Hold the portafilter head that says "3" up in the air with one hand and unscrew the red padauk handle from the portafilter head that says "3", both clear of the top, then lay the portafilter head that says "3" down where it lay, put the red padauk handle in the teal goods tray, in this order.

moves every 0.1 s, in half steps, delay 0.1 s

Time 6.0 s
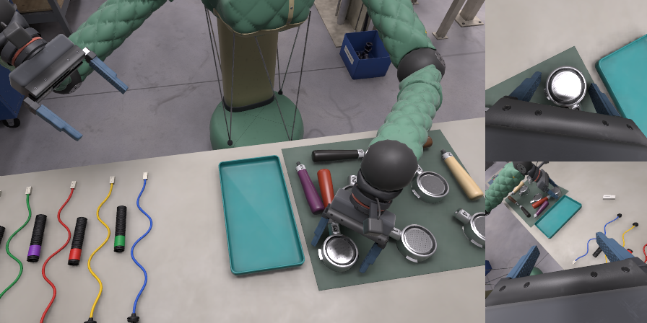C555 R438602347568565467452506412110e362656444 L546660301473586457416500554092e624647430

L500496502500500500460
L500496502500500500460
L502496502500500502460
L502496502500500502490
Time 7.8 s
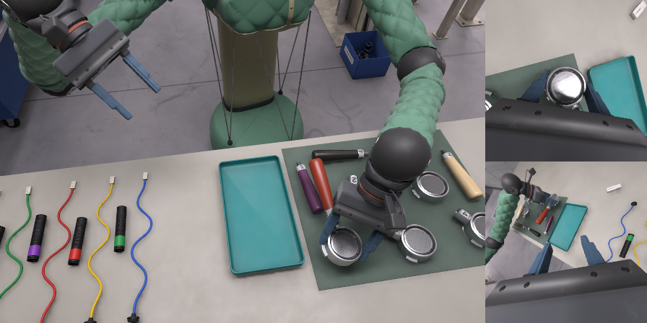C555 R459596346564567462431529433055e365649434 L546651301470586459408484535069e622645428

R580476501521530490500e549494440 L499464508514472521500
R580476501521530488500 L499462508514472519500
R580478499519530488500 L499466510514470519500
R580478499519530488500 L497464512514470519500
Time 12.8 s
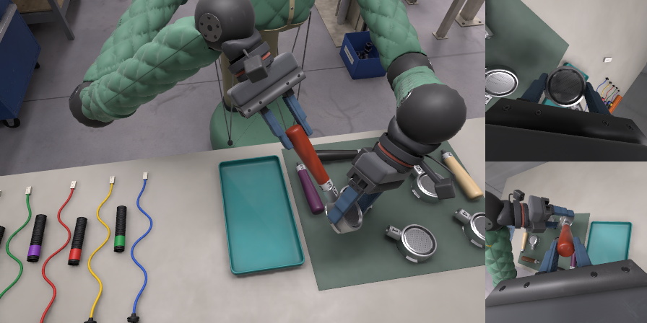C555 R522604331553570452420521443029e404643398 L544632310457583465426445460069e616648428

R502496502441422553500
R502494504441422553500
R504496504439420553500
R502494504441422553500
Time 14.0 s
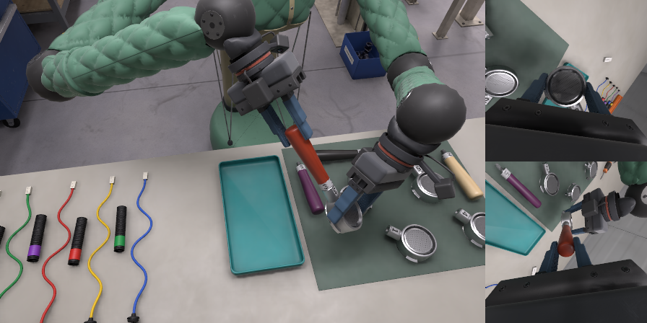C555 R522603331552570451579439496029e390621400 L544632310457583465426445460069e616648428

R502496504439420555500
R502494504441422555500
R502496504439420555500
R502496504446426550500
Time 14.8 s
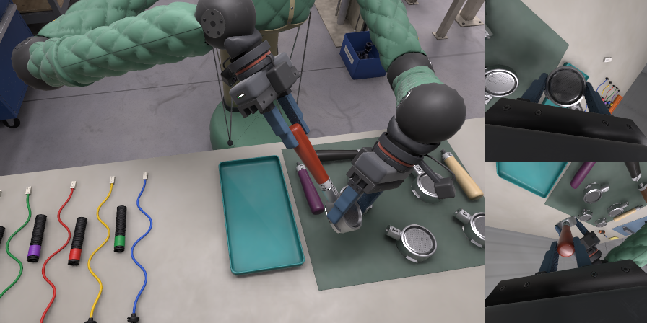C555 R522603331552570451558513580029e386613401 L544632310457583465426446460069e616648428

R502496504500498500513
hold
hold
hold
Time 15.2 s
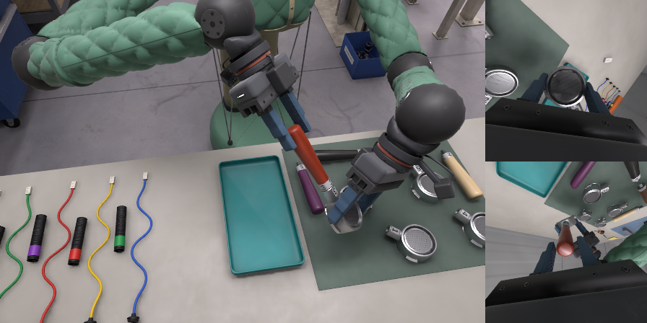C555 R522603331553570451558513581042e386613402 L544632310458584465426446460069e616648428

R502496502513518487500
R502496502537550465500
R502496502555572448500
R502496502559580443500
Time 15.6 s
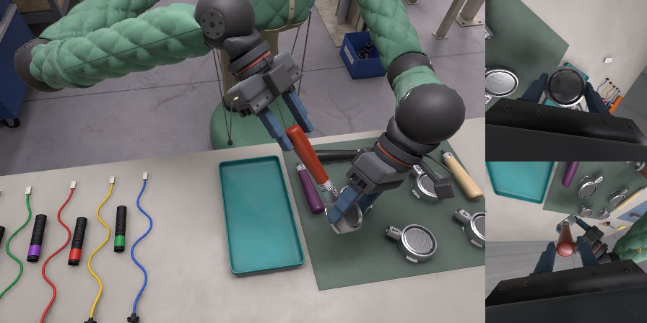C555 R522603331553570451575489565042e386614401 L544632310458584465426446460069e616648428

R500496502559580445500
R502496504561580445500
R502496504561582441500
R502498504561582441500
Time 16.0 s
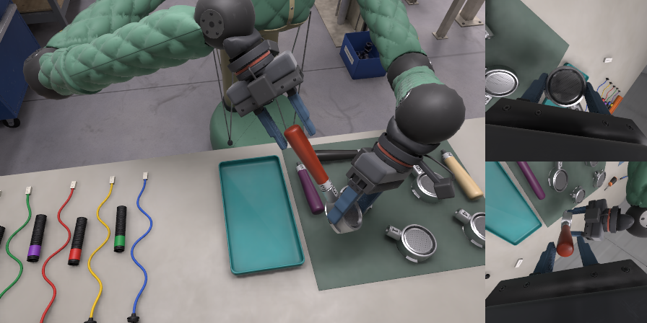C555 R522603331553570451581441502042e389619401 L544632310458584465426446460069e616648428

R500498502561582443500
R502496502561580443500
R502496502561582441500
R502496502561582441500
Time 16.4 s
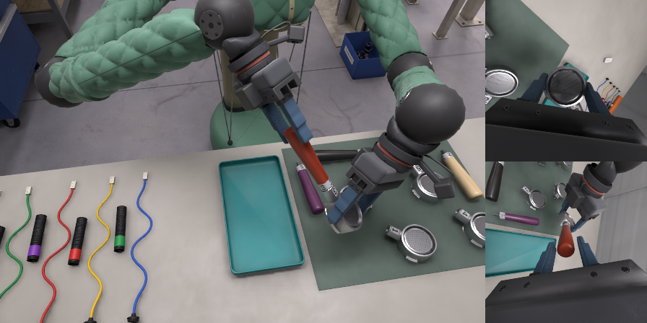C555 R522603331553569451533430436042e392626400 L544632310458584465426446460069e616648428

R502498504561580443500
R502496504561580443500
R502496504561580443500e537548495
R502496502561582443500
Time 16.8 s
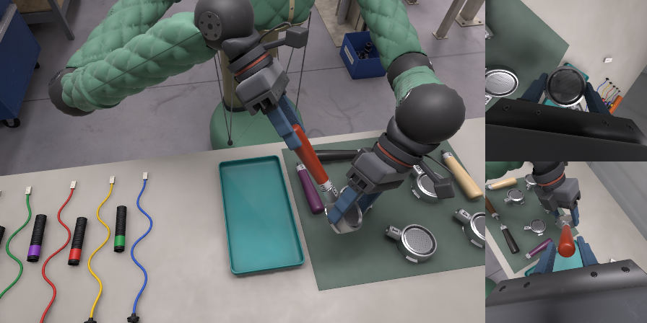C555 R522603331553569451464466413042e396633399 L544632310458584465426446460069e616648428

R504498502561580445500
R502498502561580443500
R502496502561582441500
R502496504561580443500
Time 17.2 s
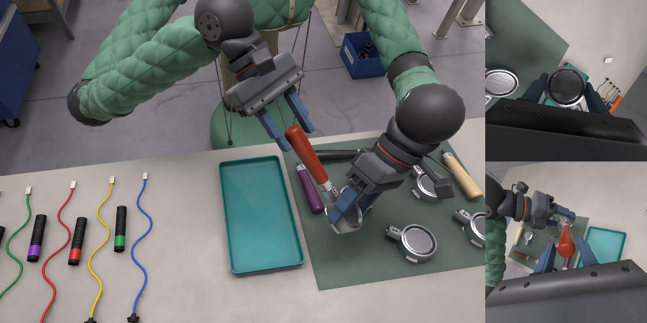C555 R522604331553569451419525447042e403642399 L544632310458584465426446460069e616648428

R502496504561580445500
R502498504563580443500e558556499
R502498502563582443500
R502496502563582443500
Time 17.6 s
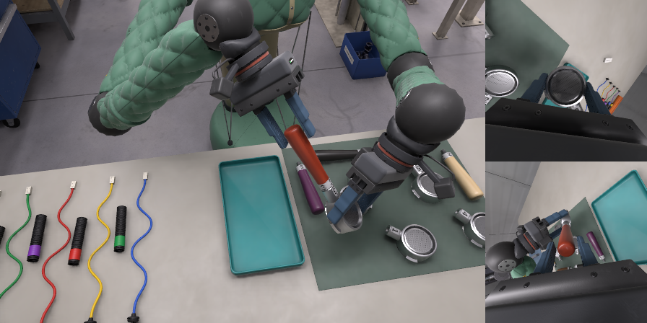C555 R522603331553569451423564506042e412652398 L544632310458584465426446460069e616648428

R502496502561580443500
R502496504561580443500e576558504
R502498502563580443500
R502496502563580443500
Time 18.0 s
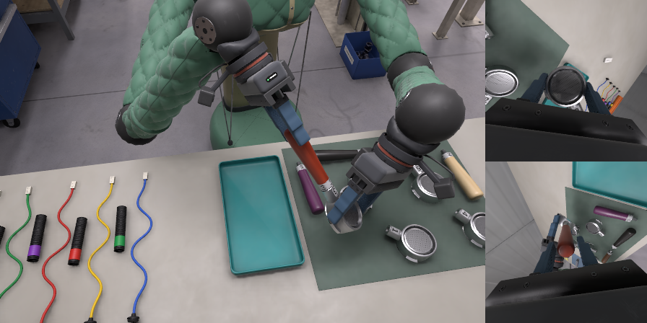C555 R522603331554569451476568569042e426663399 L544632310458584465426446460069e616648428

R502496502550564456500
R502496504526534478500
hold
hold
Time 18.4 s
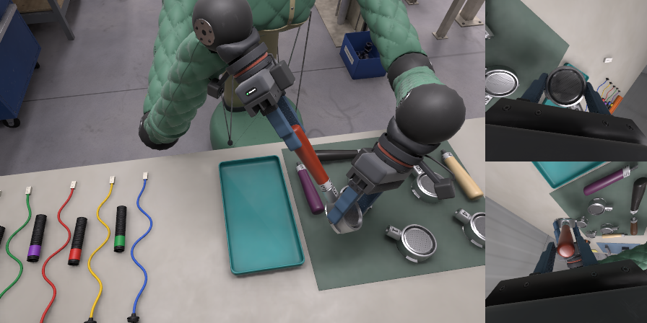C555 R522604331554569452528540587042e439670400 L544632310458584465426446460069e616648427

hold
hold
hold
R504496502
R504496502
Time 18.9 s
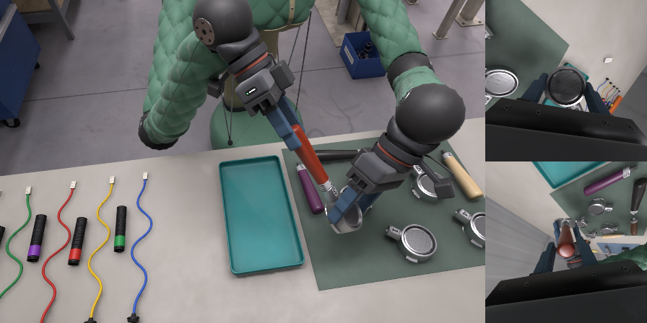C555 R522604331554569451527540587042e439670399 L544632310458584465426446460069e616648427

R504496502
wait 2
R502496504500500500460
R502496504500500500460
R502496502500500500460
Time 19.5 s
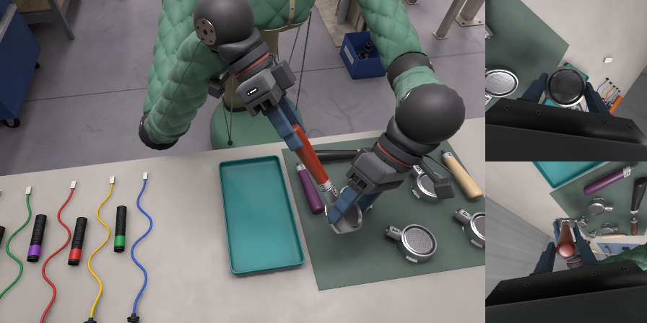C555 R522604331554569451527540587042e439670399 L544632310458584465426446460069e616648427

R502496502498500500464
hold
hold
R502496502496496504500
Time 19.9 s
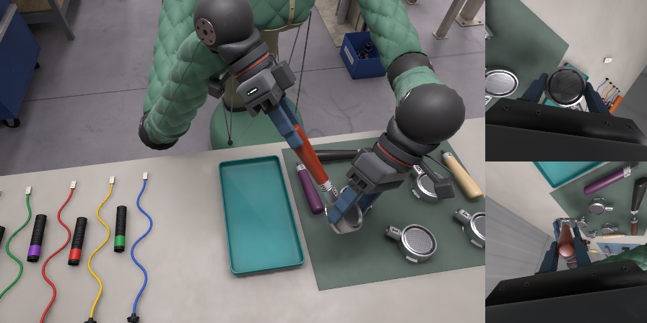C555 R522604331554569451527541587029e439670399 L544632310458584465426446460069e616648427

R502496502474468522500
R500496504452440542500e438470499
R500494504441424553500
R502494504437422555500
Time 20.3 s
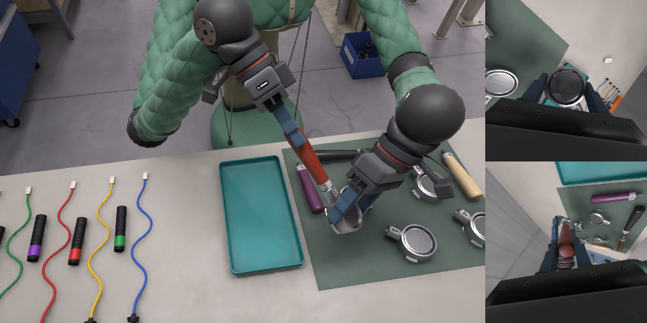C555 R522604331554569452501557582029e432666399 L544632310458584465426446460069e616648427

R502496502435420557500
R502496502435420557500 L502494504500500500500
R500494502435420557500e444456499
R502494504437422555500
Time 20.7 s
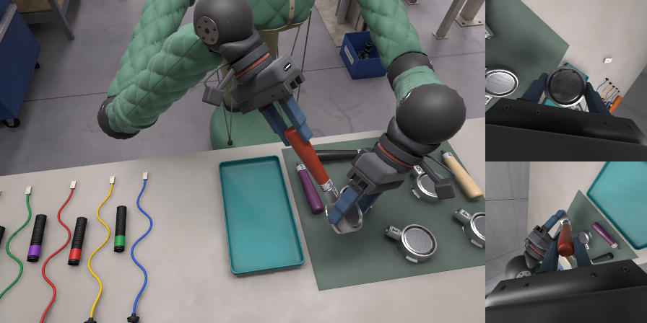C555 R522604331554569453433570525029e417655398 L544632310458584465427446459069e616648428

R502496502435420555500
R502494502435422553500
R502494502435420555500
R502494504435418555500
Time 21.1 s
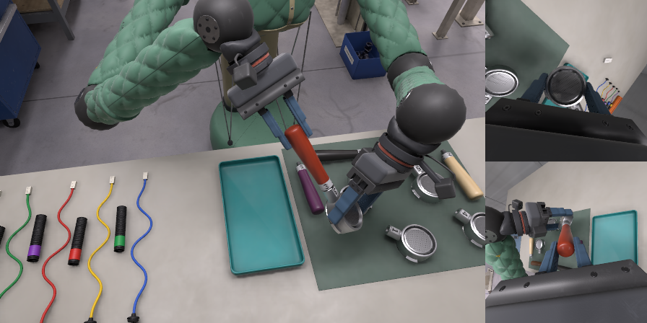C555 R522604331554570452417533455029e406645398 L544632310458584465427446459069e616648427

R502494504437420553500
R504496504437418555500
R504494504437420555500
R504496504437420553500
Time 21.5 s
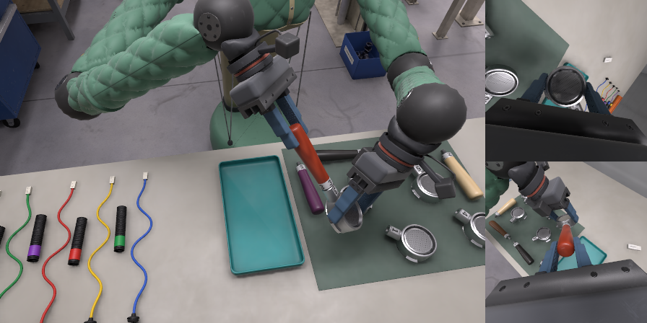C555 R522603331553570452455475414029e399636399 L544632310457583465426446460069e616648428

R502494502437420555500
R502496504437418557500
R502494504439420555500
R502496504437420555500
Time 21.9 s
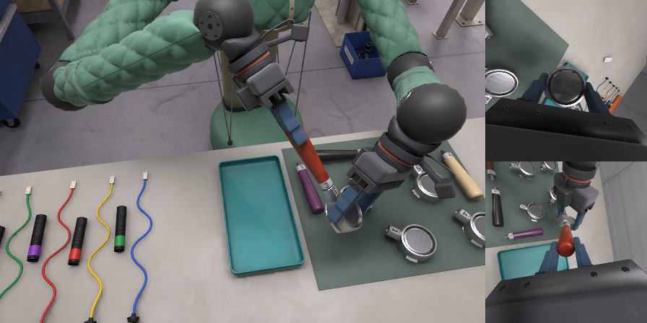C555 R522603331553570452523433429029e393628400 L544632310457583465426445460069e616648428

R502494502437420555500
R502494504437420555500
R504494504437422555500
R504496504435420555500
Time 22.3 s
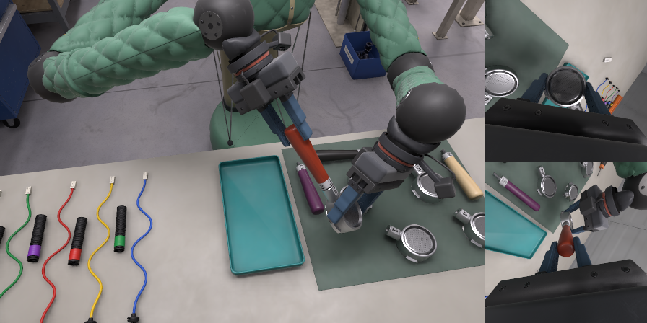C555 R522603331553570451576435490029e390622400 L544632310457583465426446460069e616648428

R502496502437420555500
R502494502437418555500
R502494504437418555500
R504494504442426549500
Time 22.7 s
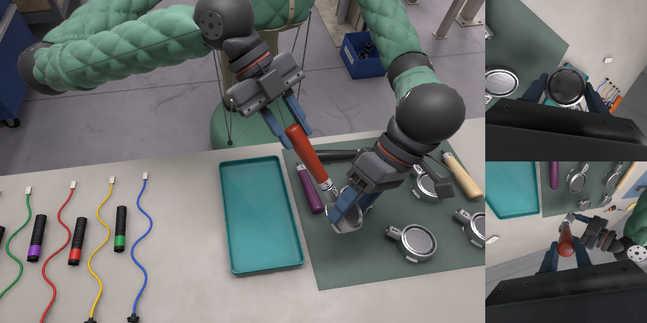C555 R522603331553569451579480557029e387616401 L544632310458584465426446460069e616648428

R504494504461452531500
R504496504485480511500
R502496504
hold
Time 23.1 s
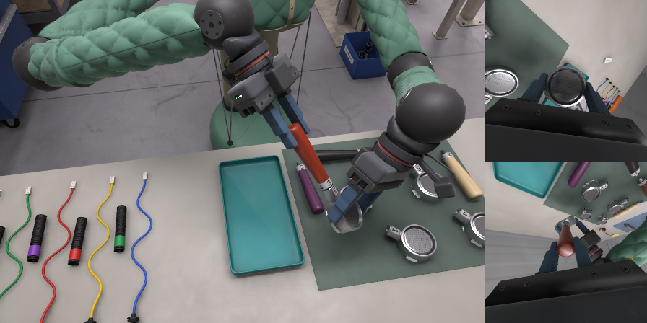C555 R522603331553569451561509579029e386614402 L544632310458584465426446460069e616648428

R502494504500498500513
hold
hold
R502498502500500498500
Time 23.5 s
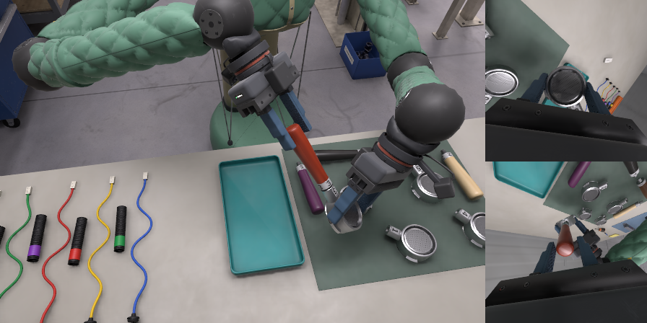C555 R522603331553569451561509579042e386614402 L544632310458584465426446459069e616648428

R502498502503506494500
R502496502524532476500
R502494504548560456500
R502496504559576447500
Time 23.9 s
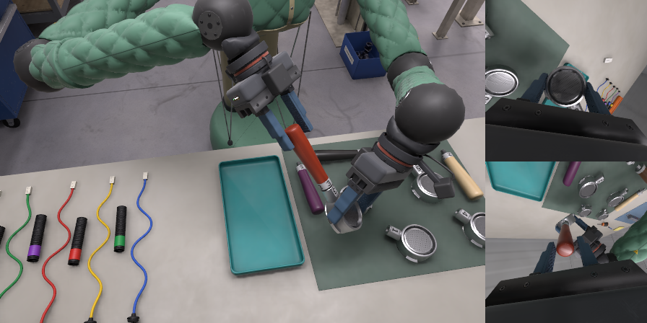C555 R522603331554568451568499574042e386615402 L544632310458584465426446459069e616648428

R502498502561580443500
R502496502563582443500
R500498502563580443500
R502496504563582441500
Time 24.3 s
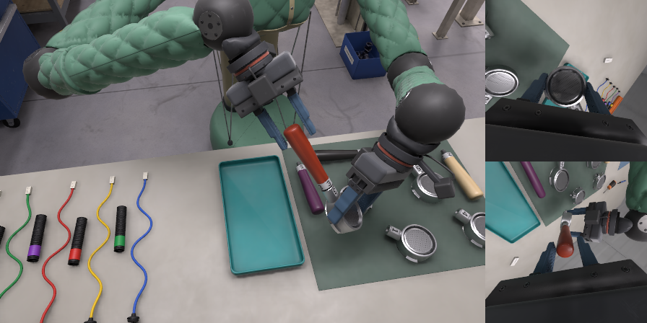C555 R522603331554568451583447517042e388620401 L544632310458584465426446459069e616648428

R502498504561580443500
R502496504563582443500
R502496502561578445500
R502496502561578445500
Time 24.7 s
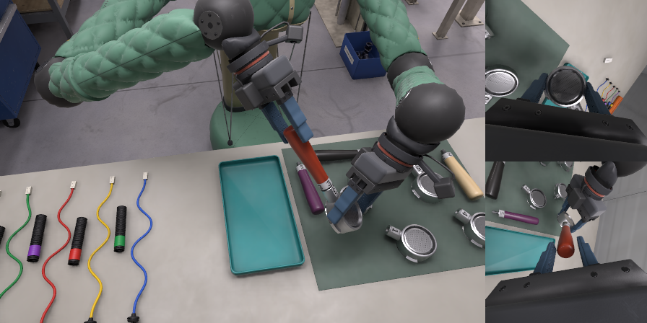C555 R522603331553569451537429440042e392626400 L544632310458584465426446459069e616648428

R500498502561580443500
R500496502563582441500
R502496504561580443500e537550495
R502496504563582443500
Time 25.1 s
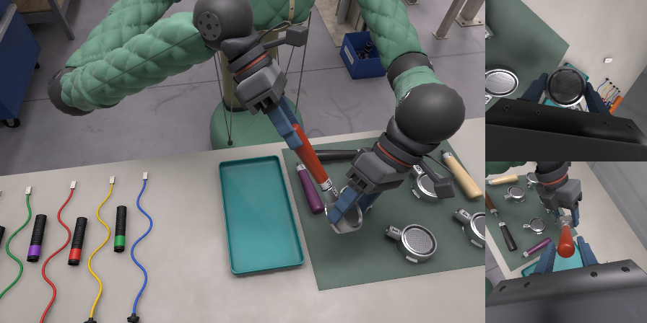C555 R522603331553569451469462413042e396633400 L544632310458584465426446459069e616648427

R504498504563582443500
R502496502561580445500
R502496502561580443500
R502496502563580443500
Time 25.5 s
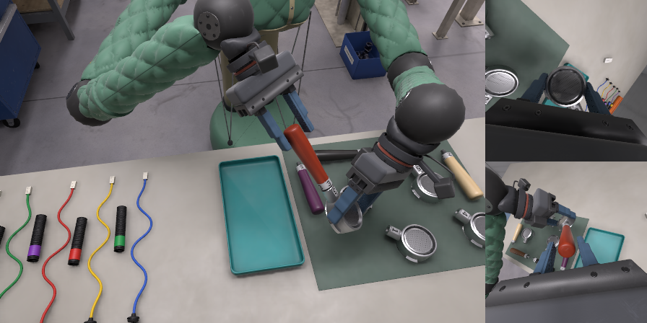C555 R522603331553569451421520443042e403642399 L544632310458584465426446459069e616648428

R502496504563580443500
R502496504563582443500e556556499
R502496504563582443500
R502498502563580445500
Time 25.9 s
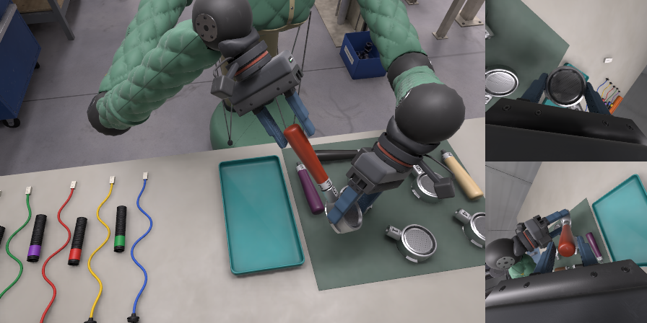C555 R522603331554569452422562502042e412651398 L544632310458584465426446459069e616648428

R502496502561580445500
R502496502561580445500e576556504
R502496504563582443500
R504498502563580443500
